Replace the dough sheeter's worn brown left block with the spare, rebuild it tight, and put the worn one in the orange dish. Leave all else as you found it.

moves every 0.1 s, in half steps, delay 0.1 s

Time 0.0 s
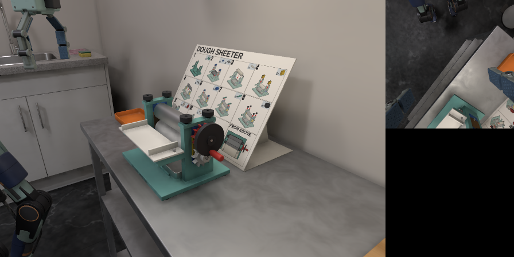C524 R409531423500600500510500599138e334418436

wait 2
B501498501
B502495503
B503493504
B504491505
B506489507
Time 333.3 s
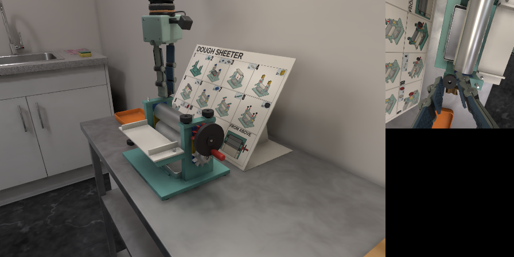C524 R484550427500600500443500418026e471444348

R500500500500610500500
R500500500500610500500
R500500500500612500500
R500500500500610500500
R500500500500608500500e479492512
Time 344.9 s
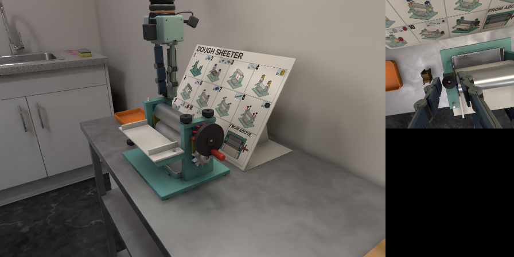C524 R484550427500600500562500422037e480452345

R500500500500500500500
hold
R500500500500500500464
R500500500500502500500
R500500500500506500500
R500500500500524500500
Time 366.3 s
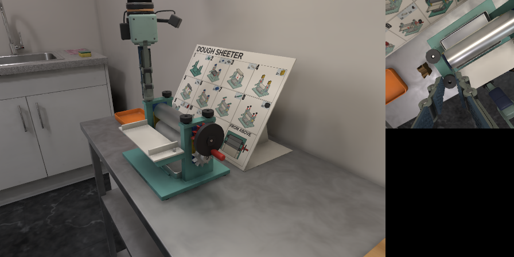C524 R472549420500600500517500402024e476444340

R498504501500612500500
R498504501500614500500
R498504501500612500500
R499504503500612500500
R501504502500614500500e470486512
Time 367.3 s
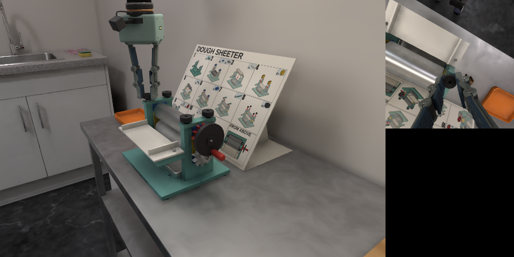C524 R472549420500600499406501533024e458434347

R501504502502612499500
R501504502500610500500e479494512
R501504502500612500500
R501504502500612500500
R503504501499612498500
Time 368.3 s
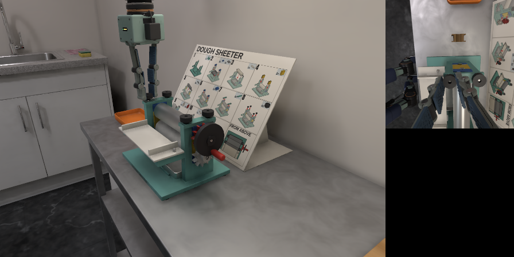C524 R472549420500600500576500565024e443430354

R502504499500564500500
R502504499499522498500
hold
hold
R502504499499500498512
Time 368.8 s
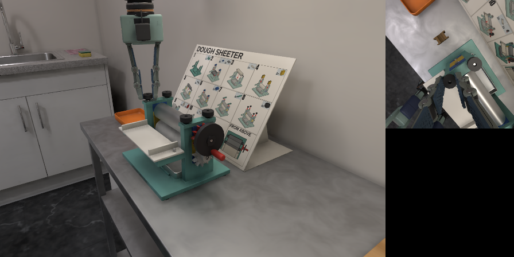C524 R472549420500600500598500521024e440430355

R502504499500496500500
R500502500500476500500
R500500500500452500500
R500500500500424500500
R500500500500402500500
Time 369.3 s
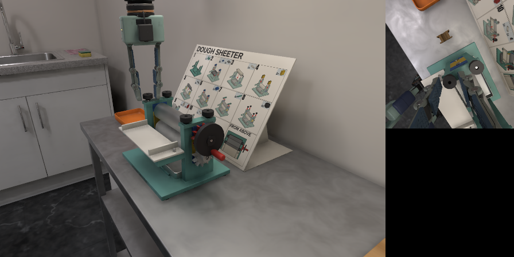C524 R472550420500600499589500546037e442430354

R500498500500394500500
R500498500500390500500
R500500500500392500500
R500500500500392500500e530506488
R500500500500390500500
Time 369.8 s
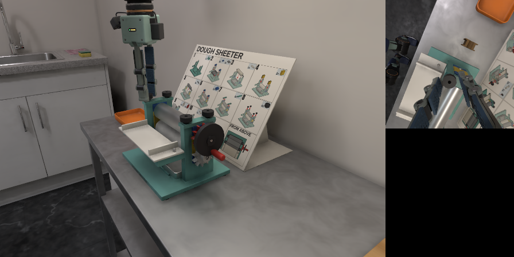C524 R472550420501600500518500598037e447431351

R502500499500392500500
R500500500498390501500
R500500500498390501500
R500500500500390500500
R500500500500390500500e535510485
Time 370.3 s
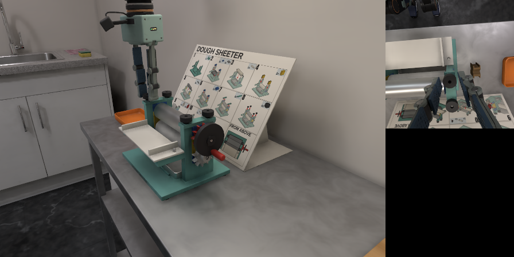C524 R472549420501600500417501556037e456433347

R500500500500392500500
R502500499500388500500
R499500498498390501500
R500500500498392501500
R500502500500390500500
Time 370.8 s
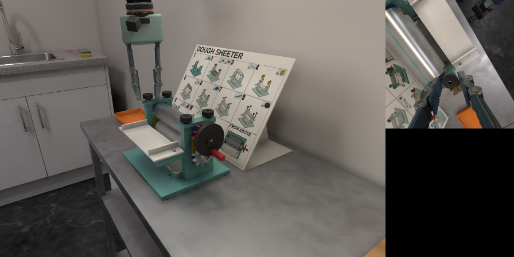C524 R472549420501600500410500457037e465437344

R500500500500392500500
R500500500500392500500e541526486
R500500500500392500500
R500500500500390500500
R498500501500392500500
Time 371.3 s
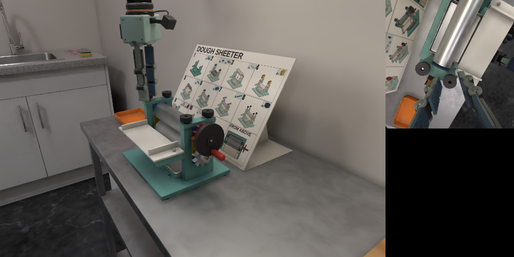C524 R472549419501600500493500400037e475443340

R500500500498392501500
R502500499498398501500e535534492
R500500500500436500500
hold
R498500501500498500500
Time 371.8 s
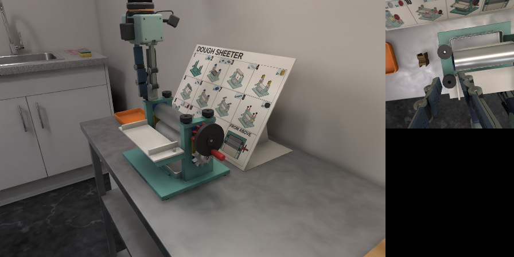C524 R472549419500600500566499425037e481449338

hold
hold
R499500498500500500464
R500500500500504500500
R500500500500524500500
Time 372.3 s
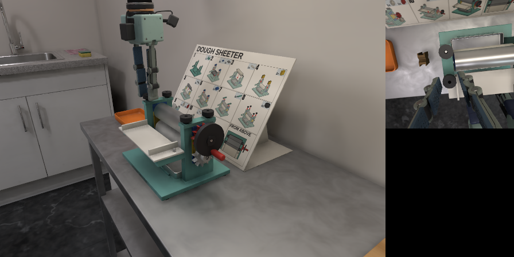C524 R472549419500600500566499425031e481449338

R502500499500548500500
R500500500500578500500
R500500500500600500500e471474509
R500500500500610500500
R500500500500610500500
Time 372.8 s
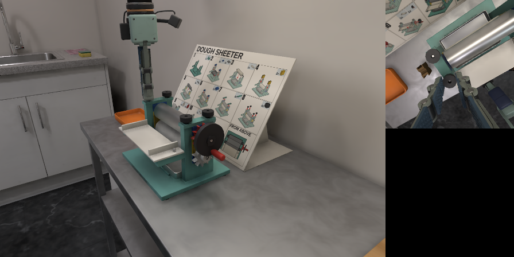C524 R472549420500600500517500401026e476444340

R500502500499610498500
R500502500499610498500
R500502500500610500500e469482510
R500502500500610500500
R500502500500610500500
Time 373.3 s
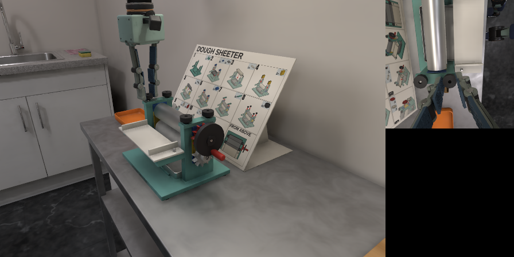C524 R472549420500600500417500444026e465437344

R500502500500610500500
R500502500500608500500
R500502500500610500500
R500502500500610500500e475492512
R500502500499610498500
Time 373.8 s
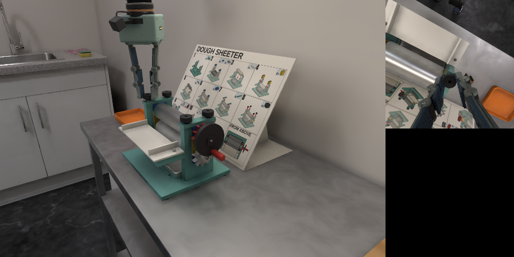C524 R472549420500600500410500544026e456433347

R500502500500612500500
R500502500500610500500
R500502500499608498500
R500502500500610500500
R500502500500610500500
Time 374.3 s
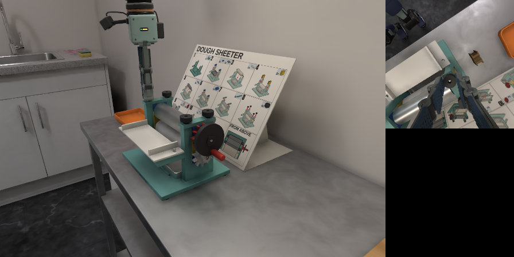C524 R472549420501600500493500600026e448431351

R500502500500610500500
R500502500500608500500e483498510
R501502502499608498500
R501502502499610498500
R501502502500602500500
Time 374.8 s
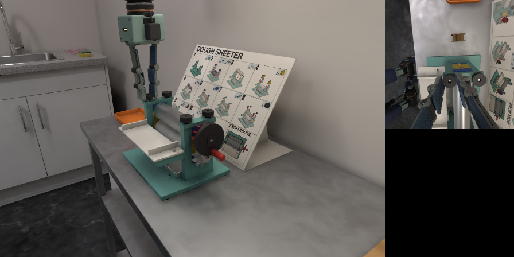C524 R472549420500600500577500564026e443430353

R501502502500564500500
hold
R501502502500504500500
hold
hold
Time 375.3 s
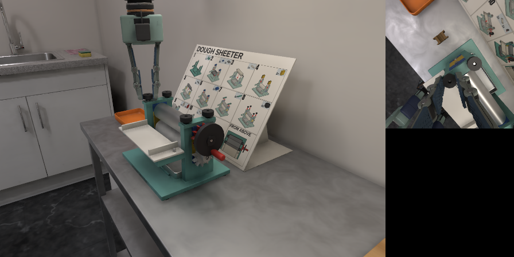C524 R472549420500600499598500520026e440430355

R501502502500498500510
R501502502500494500500
R500502500500476500500
R499500498500452500500
R500500500500422500500
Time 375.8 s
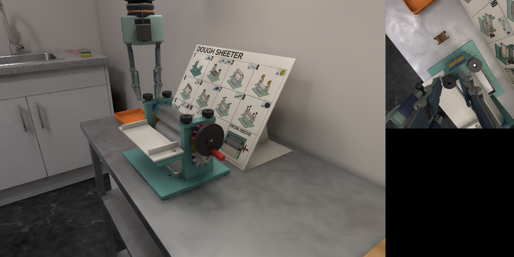C524 R472550420500600499596500527036e440430355

R500500500500402500500
R500500500500392500500
R500500500500392500500e532504487
R500500500498392501500
R502500499498392501500
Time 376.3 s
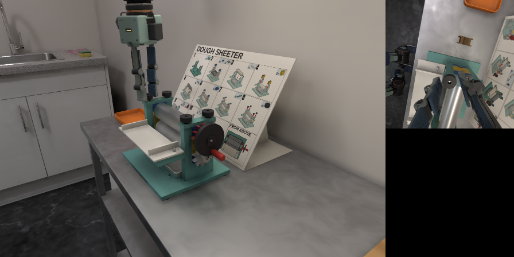C524 R472550420501600500538500593036e446431352

R500500500500388500500
R500500500501390502500
R500500500501390502500
R500500500500390500500
R500500500499392498500
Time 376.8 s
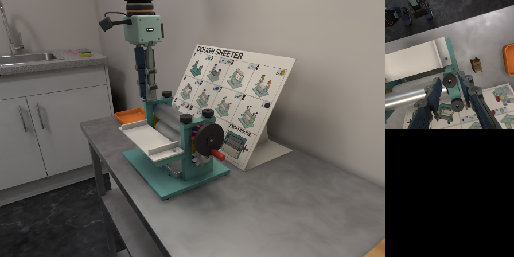C524 R472550420500600500438500579036e453432348

R500500500498390501500e534514488
R500500500498390501500
R502500499500392500500
R499500498500390500500
R500500500500392500500e539518487
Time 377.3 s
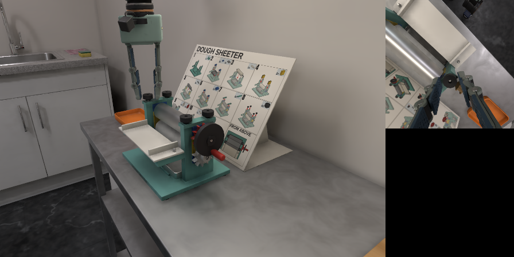C524 R472550420501600500403501476036e463436344

R500502500500392500500
R500500500500392500500
R500500500500392500500
R500500500500392500500
R500500500500390500500
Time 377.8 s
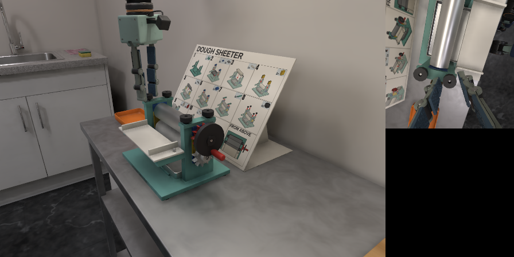C524 R472550420501600500472500404036e473442341

R500500500500392500500e538532490
R500500500498392501500
R500500500500398500500
R500500500500438500500
R500502500500478500500
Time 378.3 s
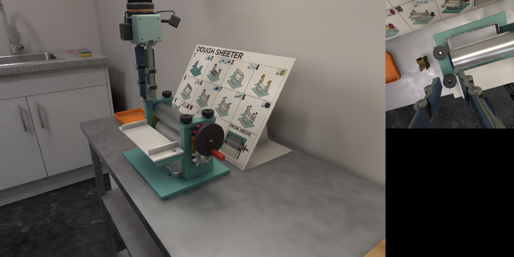C524 R472550420500600500564500423036e481449338

hold
R500500500
R500500500500502500464
R500500500
R500500500500504500500
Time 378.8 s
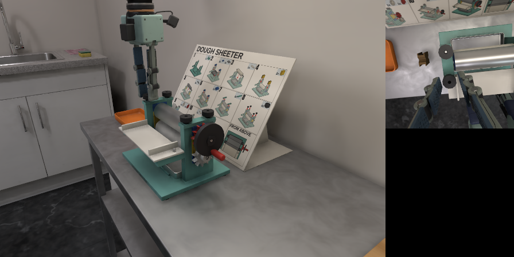C524 R472550420500600500566500425034e481449338

R500500500500524500500
R500500500500548500500
R500500500500576500500e480480505
R500500500500600500500
R500500500500608500500
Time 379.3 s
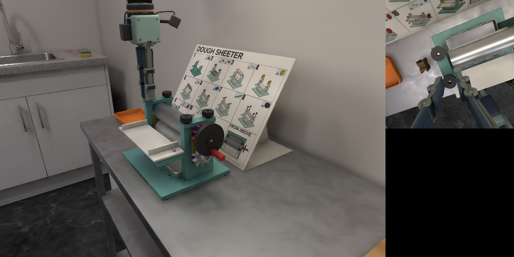C524 R472550420500600500527500404026e476445340

R500500500500610500500
R500500500500608500500e466476510
R500500500500608500500
R500500500500610500500
R500500500500612500500
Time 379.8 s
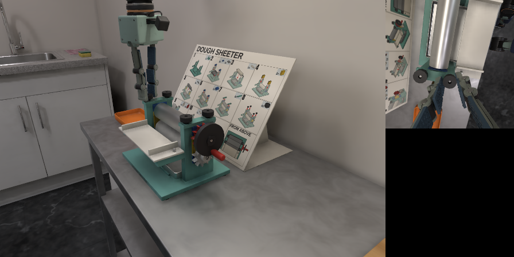C524 R472550420500600500439500421026e469439342

R500500500500610500500
R500500500499610498500e471488514
R501500502498610501500
R501500502500608500500
R501500502500608500500
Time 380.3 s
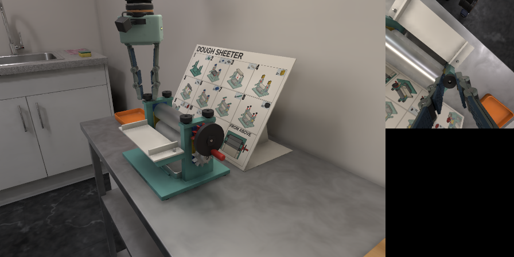C524 R472550420500600500401500515026e460434346

R501502502500612500500
R501502502499610498500
R501502502499610498500
R501502502501608497500
R501502502501608497500
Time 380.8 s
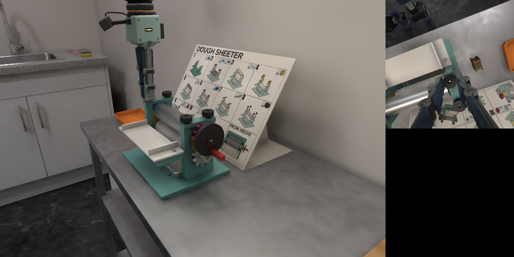C524 R472550420500600499473500596026e449431350

R502502499499610498500e480496509
R502502499500610500500
R502502499500610500500
R502502499499610498500
R502502499499612498500
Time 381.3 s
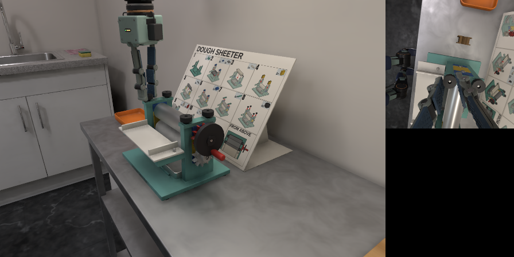C524 R472550420500600500561500579026e445431353

R502502499499604498500
R500502500499564498500
hold
hold
R502502499500500500500
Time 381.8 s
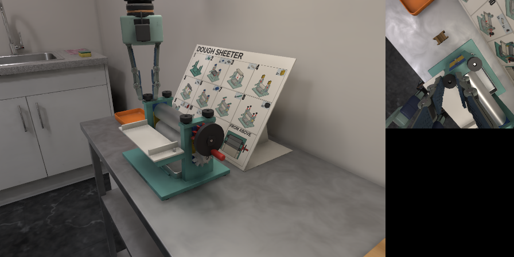C524 R472550420500600499598500520026e440430355

hold
R502502499500500500511
hold
R500500500500494500500
R498498501500474500500
R498500501500452500500
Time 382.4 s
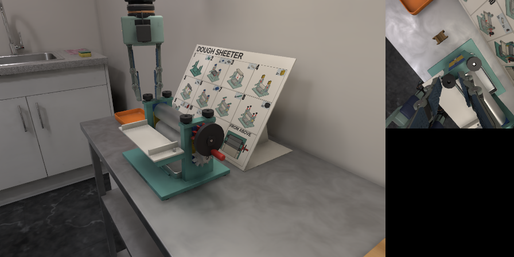C524 R472550420500600499597500524037e441430355

R500500500500424500500
R500500500500402500500
R500500500500394500500e529502486
R500500500500390500500
R502500499500390500500
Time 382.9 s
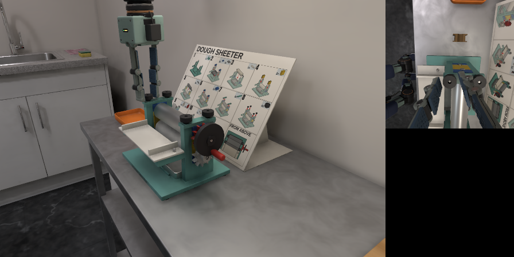C524 R472550420501600499548500588037e446431352

R500500500500388500500
R500500500498390501500
R500500500498390501500
R500500500501390502500
R500500500501390502500
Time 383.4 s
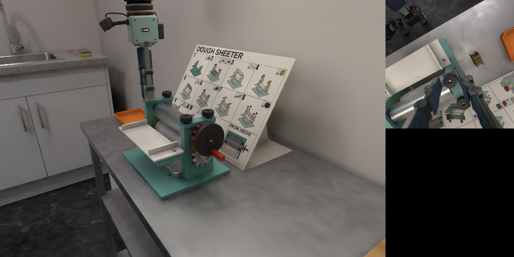C524 R472550420501600499447501585037e453432349

R500500500500390500500e534512488
R500500500500392500500
R500500500500392500500
R500500500500390500500
R500500500498390501500
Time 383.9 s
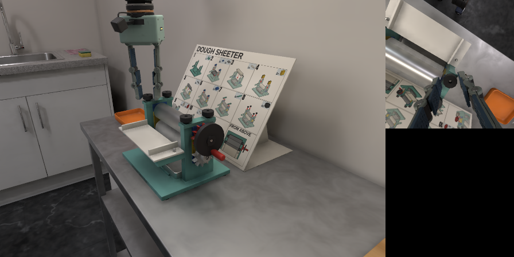C524 R472550420501600500400501508037e460434345

R500500500498392501500
R500500500500392500500e536520487
R500500500502392499500
R500500500500392500500
R500500500500390500500
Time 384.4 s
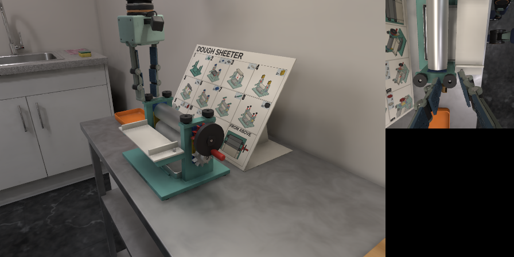C524 R472550420500600500443500418037e469439342

R500500500500390500500e540528489
R500500500500390500500
R500502500500390500500
R500502500500398500500
R500500500500436500500
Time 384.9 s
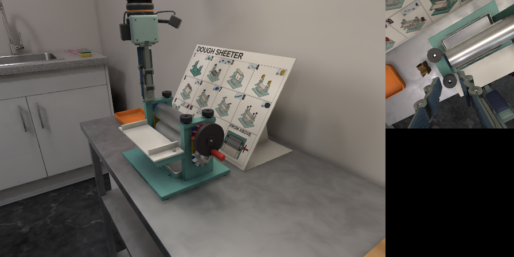C524 R472550420500600500551500414037e480448339

R502500499500478500500
hold
hold
R500500500500502500464
R498500501500506500500
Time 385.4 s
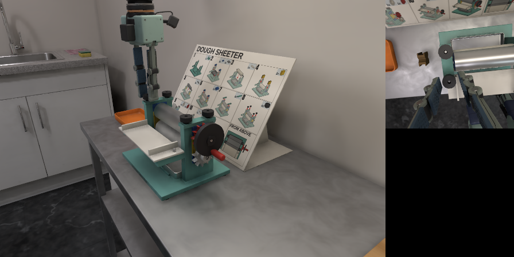C524 R472550419500600500567500425037e481449338

R498500501500524500500
R502500499500548500500e489490504
R500500500500576500500
R500500500500600500500
R500500500500608500500
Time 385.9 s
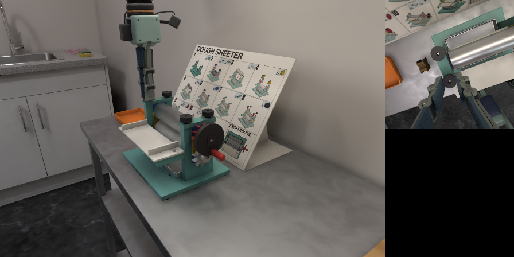C524 R472550420500600500537500407025e478446339

R500500500500608500500e466476510
R500500500500612500500
R500500500500610500500
R500500500500610500500
R500500500500610500500
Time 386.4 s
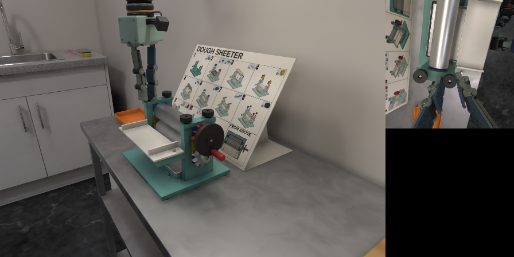C524 R472550420500600500438500421024e468439342

R500502500500608500500e471486514
R500502500500610500500
R500502500500610500500
R500502500500610500500
R500502500500608500500
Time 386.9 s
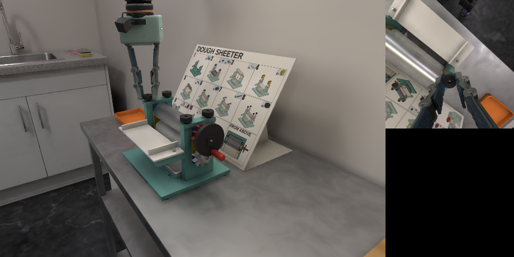C524 R472550420501600500403501524024e457433347

R500502500500612500500
R500502500500608500500
R500502500500608500500e481496511
R500502500500610500500
R500502500500608500500
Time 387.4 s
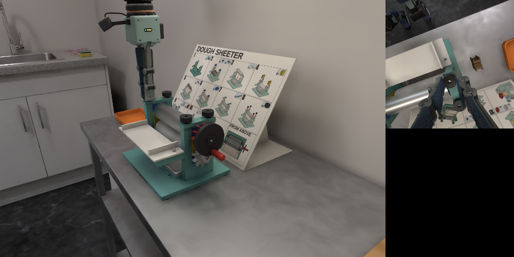C524 R472550420501600500463501593024e451432350

R500502500500608500500
R500502500500610500500
R500502500500610500500
R500502500500610500500
R500502500500610500500
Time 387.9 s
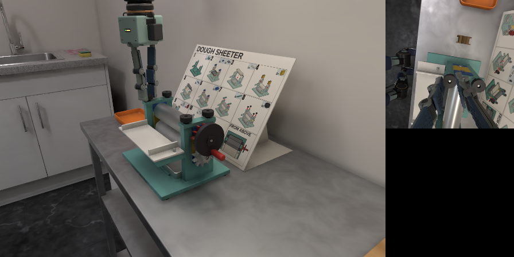C524 R472550420500600499562500579024e444431353

R500502500499600498500
R500502500499564498500
hold
hold
R501502502500500500500
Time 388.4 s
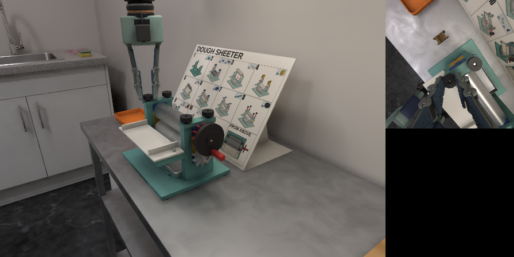C524 R472550420500600499598500520024e440430355

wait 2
R500502500499498498512
R500502500499494498500
R500502500502476499500
R500500500500452500500e517500490
R500498500500422500500
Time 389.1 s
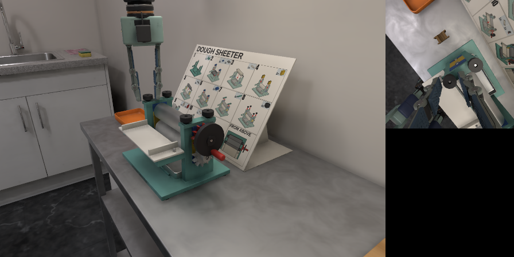C524 R472550420500600499596500527037e440430355

R501500502500400500500
R500500500500392500500
R500500500500390500500
R500500500498390501500
R500500500498392501500
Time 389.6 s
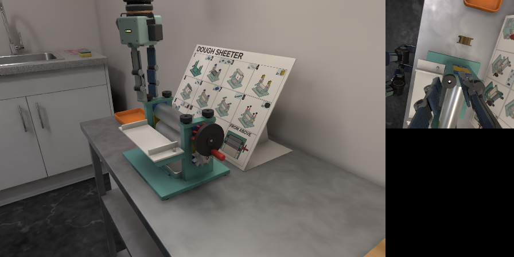C524 R472550420501600500538500593037e446431352

R500500500500390500500
R500500500501392502500
R500500500498390501500e533510486
R500500500498390501500
R500500500500392500500
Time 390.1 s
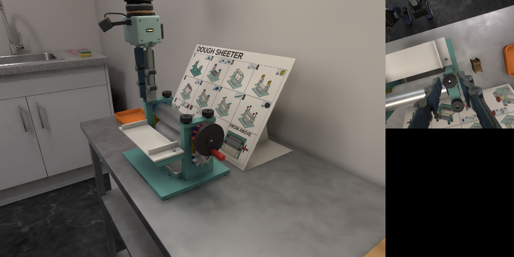C524 R472550420501600499438501579037e453432349

R500500500500390500500
R500500500500390500500
R500500500500390500500
R502500499498392501500
R500500500498390501500e542520488
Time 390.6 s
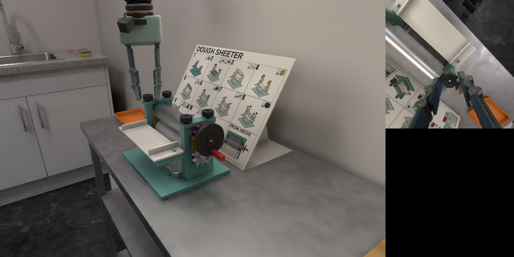C524 R472550420501600500401501487037e461435345

R500502500500392500500
R500500500500392500500
R500500500500392500500
R500500500500392500500
R500500500500390500500e540530489
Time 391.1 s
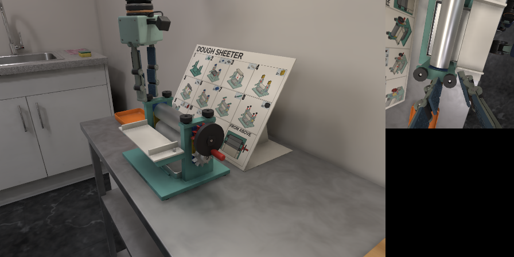C524 R472550420501600500472500404037e473442341

R500500500498392501500
R502502499498390501500
R500500500500400500500
R500500500500438500500
R500500500500478500500
